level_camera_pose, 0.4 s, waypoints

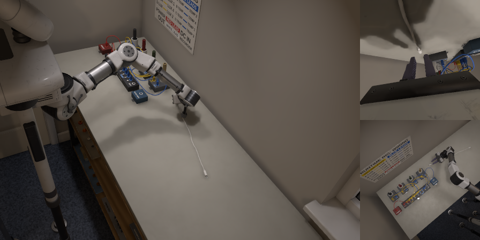R 114 1152 1365, -21 64 73, -96 1 -28, 22. Base. Camera 2047, 7 69 72, 99 -10 0
R528788591479564573404501472022 B500500500

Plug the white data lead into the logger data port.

R527795598480565574404501473022
